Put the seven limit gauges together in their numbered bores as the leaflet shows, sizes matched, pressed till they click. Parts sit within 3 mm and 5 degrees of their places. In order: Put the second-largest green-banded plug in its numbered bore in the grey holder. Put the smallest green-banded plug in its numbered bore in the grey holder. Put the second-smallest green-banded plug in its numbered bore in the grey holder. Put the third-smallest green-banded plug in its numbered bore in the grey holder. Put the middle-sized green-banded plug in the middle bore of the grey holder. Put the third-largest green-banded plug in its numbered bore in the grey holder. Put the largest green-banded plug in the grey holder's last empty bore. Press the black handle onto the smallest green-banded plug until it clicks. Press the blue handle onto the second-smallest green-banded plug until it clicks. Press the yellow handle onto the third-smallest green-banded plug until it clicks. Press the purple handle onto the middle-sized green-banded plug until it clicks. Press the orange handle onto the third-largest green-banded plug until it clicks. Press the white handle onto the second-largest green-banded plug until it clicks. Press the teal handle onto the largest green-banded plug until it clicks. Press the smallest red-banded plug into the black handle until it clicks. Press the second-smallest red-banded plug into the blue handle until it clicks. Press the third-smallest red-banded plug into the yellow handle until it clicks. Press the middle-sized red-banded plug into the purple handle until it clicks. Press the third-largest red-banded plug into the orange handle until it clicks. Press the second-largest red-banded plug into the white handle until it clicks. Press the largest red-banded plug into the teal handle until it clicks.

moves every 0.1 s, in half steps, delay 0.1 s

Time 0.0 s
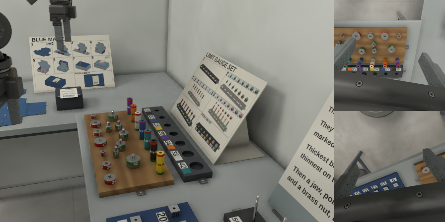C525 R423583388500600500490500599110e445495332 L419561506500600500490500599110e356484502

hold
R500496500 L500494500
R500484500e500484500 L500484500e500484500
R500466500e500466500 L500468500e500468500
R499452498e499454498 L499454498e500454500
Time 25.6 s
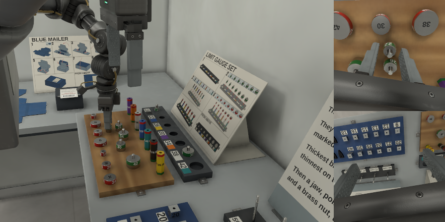C525 R486543377500600500459500591110e515462321 L453632497500600500493500600036e418534536

hold
hold
hold
L500500500500500500464
hold
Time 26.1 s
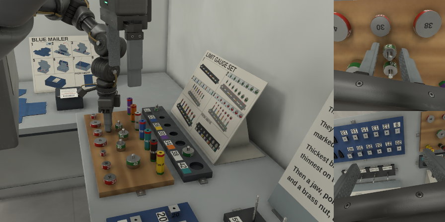C525 R486543377500600500459500591110e515462321 L453633497500600500493500600036e418534536

hold
hold
hold
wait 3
L500478500500506500500
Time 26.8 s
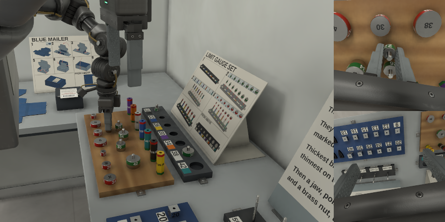C525 R486543377500600500459500591110e515462321 L454633497500600500493500600021e418534536

L504452502500514500500
L517426510500522500500
L529416519500526500500
L548422532500528500500e508444501
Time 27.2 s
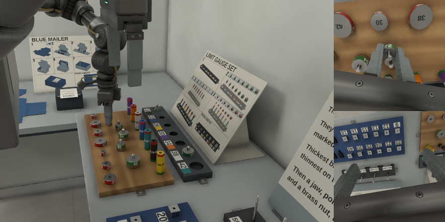C525 R486543377500600500459500591110e515462321 L456623498500600500505500600021e417527537

L565438542500528500500e521438495
L578460550500528500500e537448486
L584478555502528499500e543468481
L586496556502528499500e546486481
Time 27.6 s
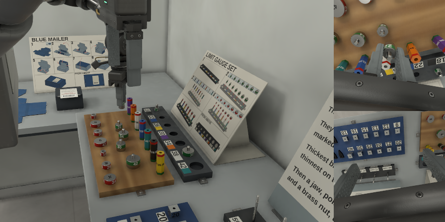C525 R486543376500600500459500591110e515462321 L469611507500600499525501597021e423517535

L586506556502530499500e554502476
L584518555502530499500e560510471
L582534554502528499500e560526471
L579542551502528499500e564534466
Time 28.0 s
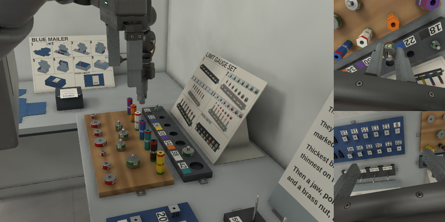C525 R486544377500600500459500591110e515462321 L486614519500600499544501590021e435518529

L569556547502528499500e566538462
L553564536502526499500e556544462
L535556524502522499500
L515546511502516499500
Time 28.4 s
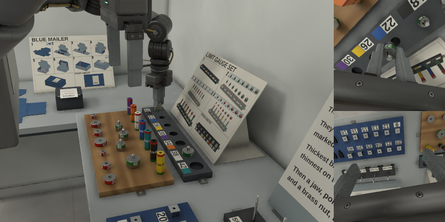C525 R486544377500600500459500591110e515462321 L499624527500600500560500580021e446526522

L506530505502512499500
L501516502
hold
hold
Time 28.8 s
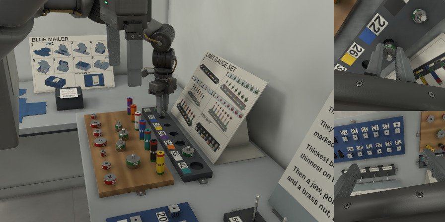C525 R486543377500600500459500591110e515462321 L501630528500600500566500575021e448529520

L499500498
hold
L499504498
L500506500
L500510500
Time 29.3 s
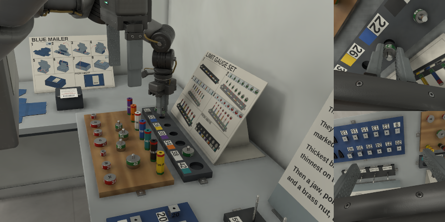C525 R486543377500600500459500591110e515462321 L501631528500600500566500575021e448530520

L500510500
L499512498
L499510498
L500510500
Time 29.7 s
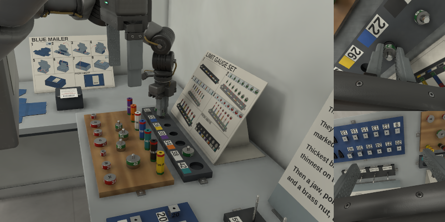C525 R486543377500600500459500591110e515462321 L501633528500600500566500575021e448532520

L500510500
L500512500
hold
hold
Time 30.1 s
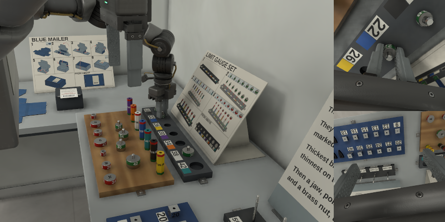C525 R486543377500600500459500591110e515462321 L501635528500600500566500575021e449533519

hold
hold
L500502500498500501513
hold
hold
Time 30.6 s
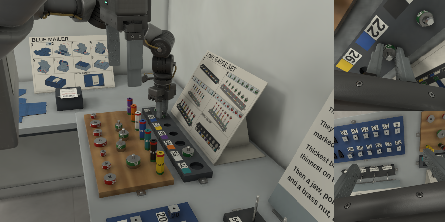C525 R486543376500600500459500591110e515462321 L501635528500600500566500575021e449533519

hold
hold
hold
L497476500
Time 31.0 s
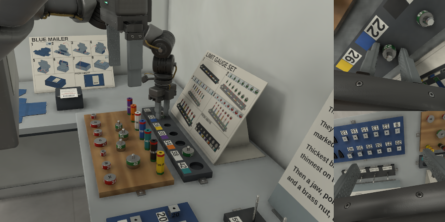C525 R486543377500600500459500591110e515462321 L501635528500600500566500575034e449533519

L497452500
L494422495
L482410486500500500506
L462410471e451432535
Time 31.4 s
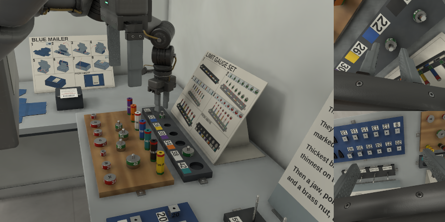C525 R486543377500600500459500591110e515462321 L499622527500600500566500575034e445524523

L439426458e439444539
L424452446e435462537
L418474441e439478532
L414498436
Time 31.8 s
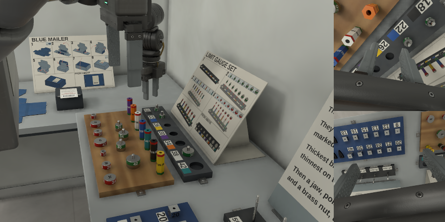C525 R486543376500600500459500591110e514462320 L485611517501600500566499575040e432515531

L414514436
L415532438
L422540443
L436548453
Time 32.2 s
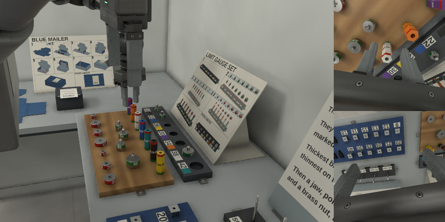C525 R486543376500600500459500591110e514462320 L469616504500600500566500575040e424519535

L455548466
L473542480
L487530489
hold
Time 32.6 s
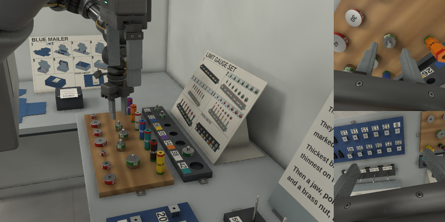C525 R486543377500600500459500591110e514462320 L462624500500600500566500575040e423525535

L499504498
hold
L500500500
L500502500
L501512502e504498499
L502522503e506504498
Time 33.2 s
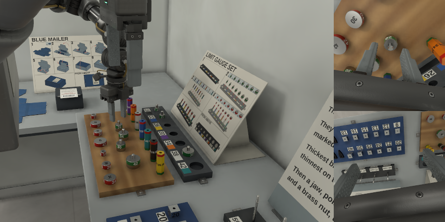C525 R486543376500600500459500591110e514462320 L462625499500600500566500575040e423526535

L502532503e506520495
L500536500e505524496
L500530500
L500516500
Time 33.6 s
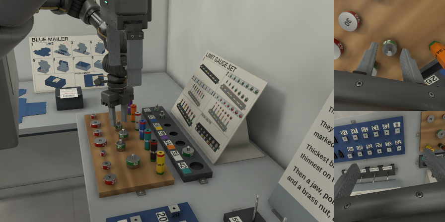C525 R486543377500600500459500591110e515462321 L462632500500600500566500575040e425529534

hold
hold
L500500500500500500460
hold
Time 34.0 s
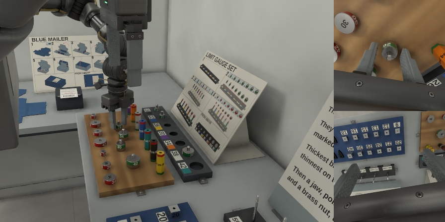C525 R486543376500600500459500591110e515462321 L462633500500600500566500575040e425530534

hold
hold
hold
hold
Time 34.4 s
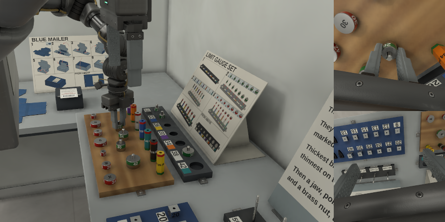C525 R486543377500600500459500591110e515462321 L462633500500600500566500575025e425530534

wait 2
L500476500
L503452500
L514424502
L526412506
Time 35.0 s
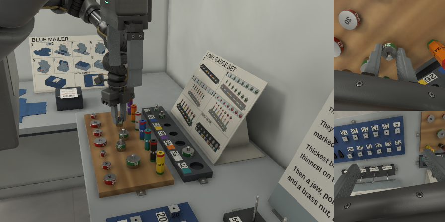C525 R486543377500600500459500591110e515462321 L463625500500600500566500575025e424525535

L551414512
L572432517
L591462523e554472473
L599488527e564484469
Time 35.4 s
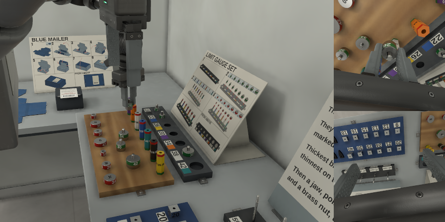C525 R486543376500600500459500591110e515462321 L477611504500600499566501575025e430516532

Re500498500 L600514526
L596532524
L589552524
L582558522
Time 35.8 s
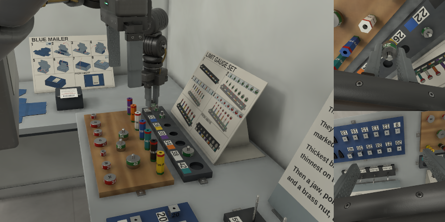C525 R486543377500600500459500591110e515461321 L497616509499600499566501575025e444520524

L562562517
L543558511e540534463
L522546506e525528477
L508532504
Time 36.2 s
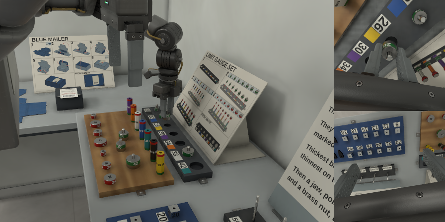C525 R487543377500600500459500591110e515461321 L506628512499600499566501575025e453528516

L501516502
hold
L500500500
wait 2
L499504498
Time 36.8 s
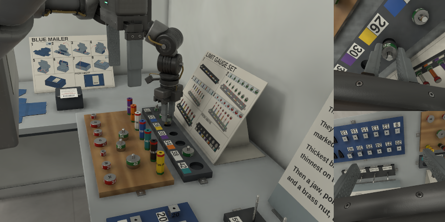C525 R486543377500600500459500591110e515461321 L507630512500600500566500575025e454529515

L499508498
L500510500
L500510500
L499510498
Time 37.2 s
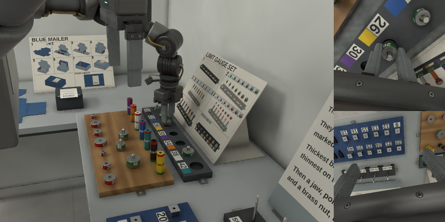C525 R486543377500600500459500591110e515461321 L507632512500600500566500575025e454531515

L499510498
L500510500
L500510500
L500510500
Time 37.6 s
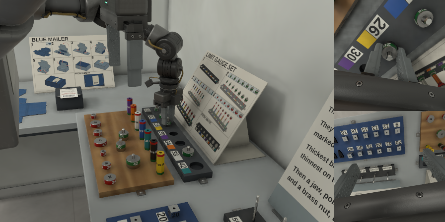C525 R486543377500600500459500591110e515461321 L507634512500600500566500575025e454533514

L500508500
hold
hold
hold
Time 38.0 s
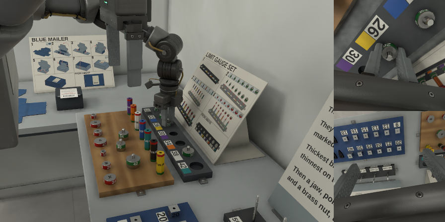C525 R486543376500600500459500591110e515461321 L507635512500600500566500575025e455533514

L500500500 B500500500
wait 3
L500500500500500500513
hold
hold
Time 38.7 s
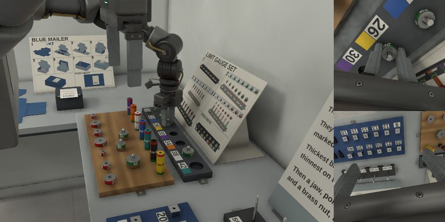C525 R486543376500600500459500591110e515461321 L507635512500600500566500575033e455533514

hold
L500500500
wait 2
L500476500
L498450497500500500506
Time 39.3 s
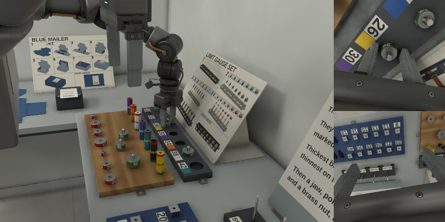C525 R486543377500600500459500591110e515461321 L507634512500600500566500575038e454532514

L485422483
L469412464
L450422442
L437442424e467458529
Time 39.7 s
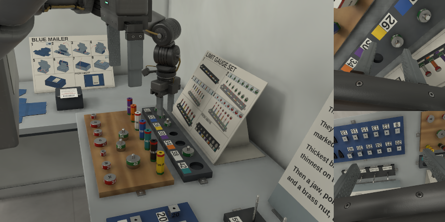C525 R486543377500600500459500591110e515461321 L501618505500600500566500575044e448522520

L428466414e476472518
L425482411
L423496408
L424506409
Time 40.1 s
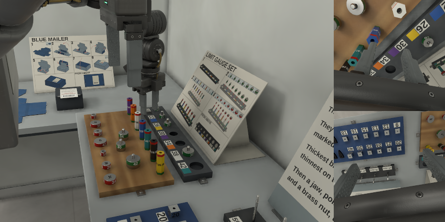C525 R486543376500600500459500591110e515461321 L486613487501600500566499575044e445519523

L424518409
L428530414
L441538429e526536478
L457544447e525538477
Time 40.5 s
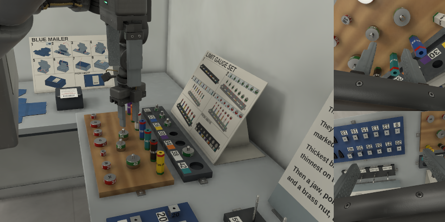C525 R486543376500600500459500591110e515461321 L472618470500600500566500575044e449525520

L475540469e517532483
L487532485
L495516496
hold
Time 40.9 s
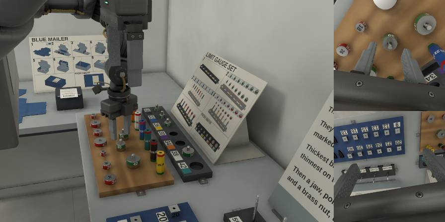C525 R486543377500600500459500591110e515461321 L469625466500600500566500575044e451530518

L500500500
hold
L500502500
L500512500
L501522502
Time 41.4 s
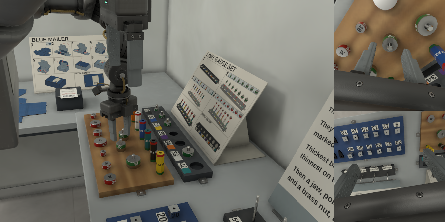C525 R486543376500600500459500591110e515461321 L469626466500600500566500575044e451531518

L501532502
L501536502
L500528500
L500516500
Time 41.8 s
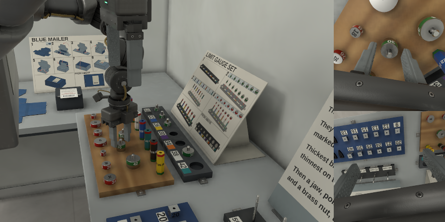C525 R486543377500600500459500591110e515461321 L469632467500600500566500575044e450536517

hold
L500502500
hold
L500500500502500499460
L500500500502500499460
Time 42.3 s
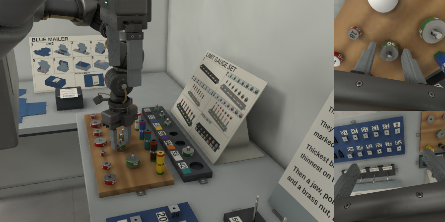C525 R486543376500600500459500591110e515461321 L469633467500600500566500575044e450536517

L500500500500500500460
hold
hold
hold
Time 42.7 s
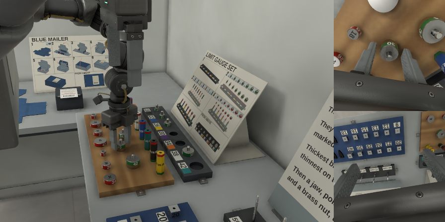C525 R486543376500600500459500591110e515461321 L469633467500600500566500575044e450536517

L500500500500500500461
hold
hold
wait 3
L501476502
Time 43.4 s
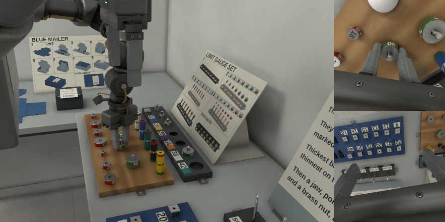C525 R486543376500600500459500591110e515461321 L469633467500600500566500575029e450536517

L505450504
L522424514
L539416526e495428511
L561424540e494430509
